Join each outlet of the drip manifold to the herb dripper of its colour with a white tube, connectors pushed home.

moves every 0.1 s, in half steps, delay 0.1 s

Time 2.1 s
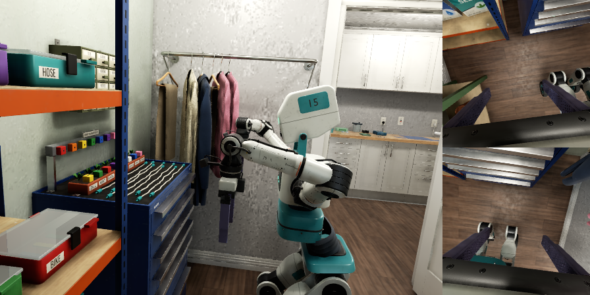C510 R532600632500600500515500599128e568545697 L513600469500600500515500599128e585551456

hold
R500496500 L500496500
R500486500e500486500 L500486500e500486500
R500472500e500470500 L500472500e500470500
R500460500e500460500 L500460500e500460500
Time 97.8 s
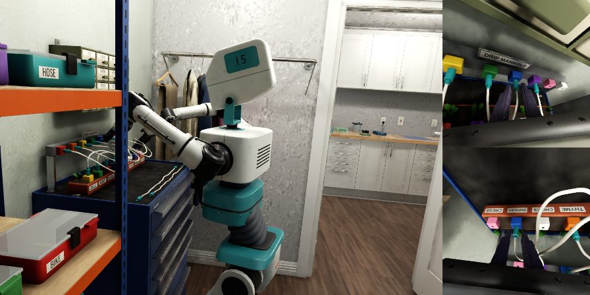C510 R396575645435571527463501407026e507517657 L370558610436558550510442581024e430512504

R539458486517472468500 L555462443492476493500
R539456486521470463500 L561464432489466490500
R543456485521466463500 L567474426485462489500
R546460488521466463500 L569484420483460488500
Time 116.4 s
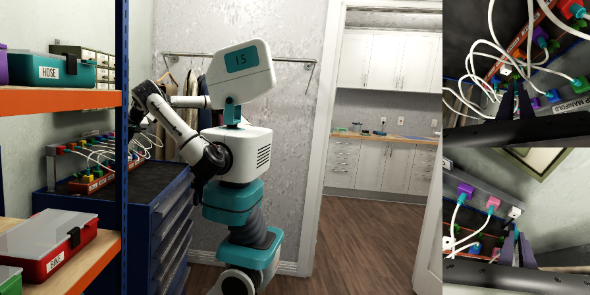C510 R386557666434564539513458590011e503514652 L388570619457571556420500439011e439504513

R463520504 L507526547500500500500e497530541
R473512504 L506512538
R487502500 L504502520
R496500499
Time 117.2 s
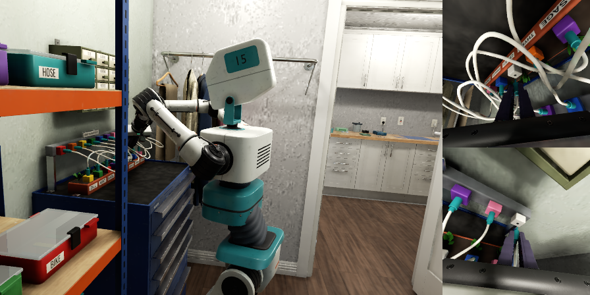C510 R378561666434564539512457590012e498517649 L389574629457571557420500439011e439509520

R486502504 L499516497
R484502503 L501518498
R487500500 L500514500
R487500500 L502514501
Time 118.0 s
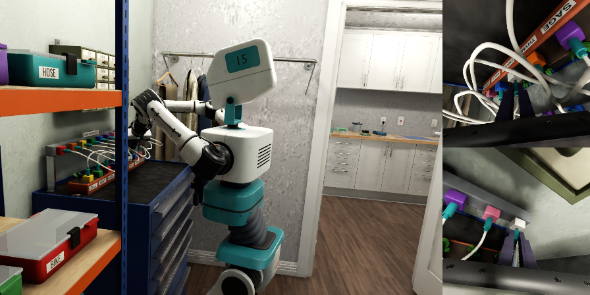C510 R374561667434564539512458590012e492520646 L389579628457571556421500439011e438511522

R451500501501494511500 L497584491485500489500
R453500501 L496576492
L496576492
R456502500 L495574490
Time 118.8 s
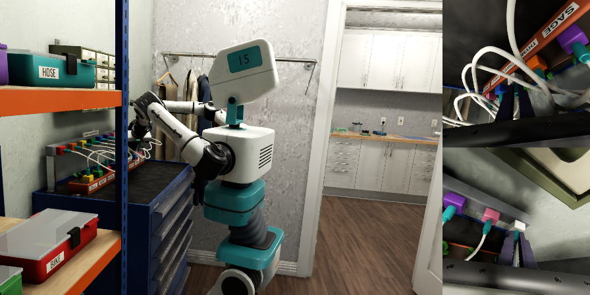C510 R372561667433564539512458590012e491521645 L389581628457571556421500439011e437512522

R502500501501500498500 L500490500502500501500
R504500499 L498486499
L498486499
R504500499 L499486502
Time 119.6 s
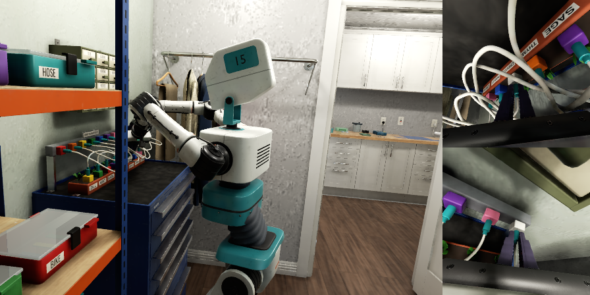C510 R372561667434564539512458590012e492519646 L389581628457571556421500439011e436512521

hold
hold
hold
R503500499 L503502499
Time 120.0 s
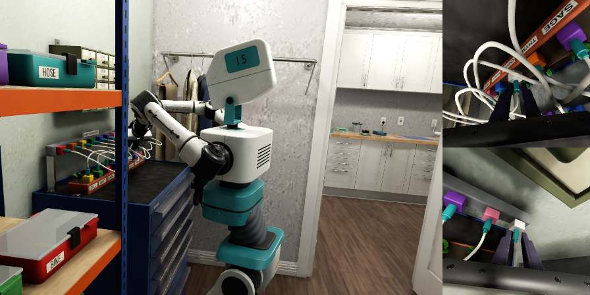C510 R373561667434564539512458590025e493519646 L389579629456570557421500439024e437511520

R511490493 L510488489
R520480490 L518474479
R530472485 L526460473
R535468482 L535450472
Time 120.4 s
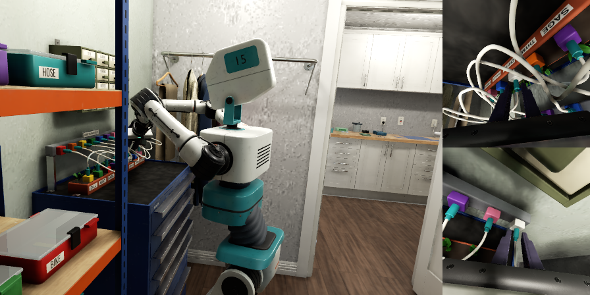C510 R375559666434564539512458590025e495518647 L391577626456570557421500439024e438508518

R544464481 L544440470
R549460481499500497535 L549434472498500499535
R552460484e542466508 L552434477
R549466485 L551438481
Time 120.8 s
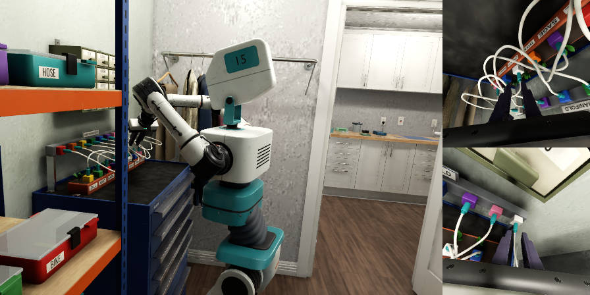C510 R384551662434564539512457590025e503512650 L400564620456570557421500439024e442499509

R544472489500500500500 L544444487
R536478493 L539454492
R529482495 L529466495
R522488497 L520476496
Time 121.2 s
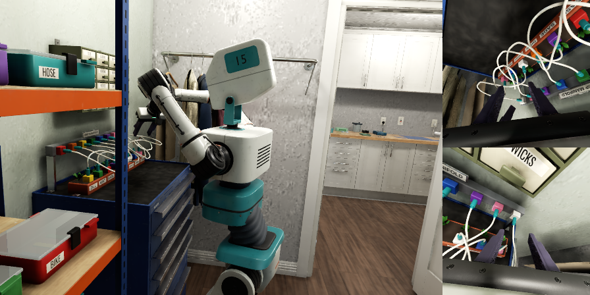C510 R394544659434564539512457590060e511507652 L410551617456570557421500439059e447492505

R511494497 L511486499
R503500499
hold
hold
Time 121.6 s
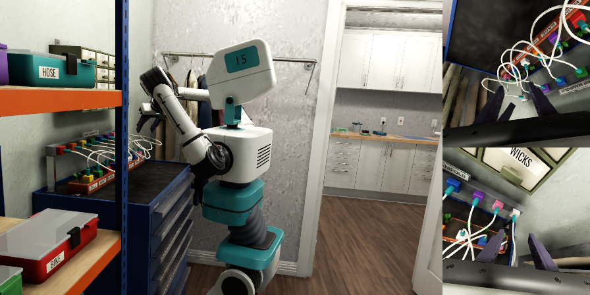C510 R397543659434565539512458590060e514506652 L413548616456570557421500439059e449491504

hold
hold
hold
hold
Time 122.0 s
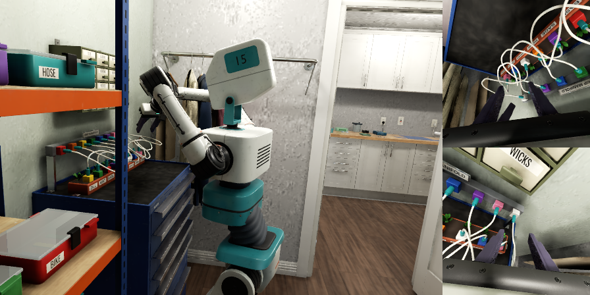C510 R397543659434565539512458590060e514506652 L413548616457570557421500439059e449491504

hold
hold
hold
hold
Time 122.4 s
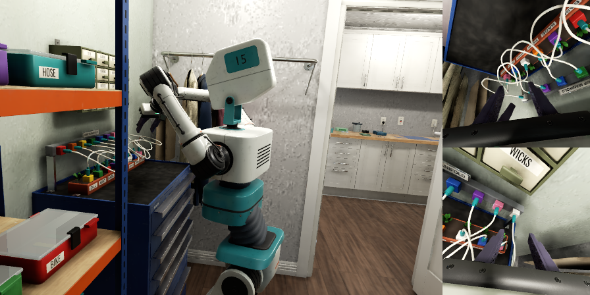C510 R397543659434565539512458590060e514506652 L413548616457570557421500439059e449491504

done
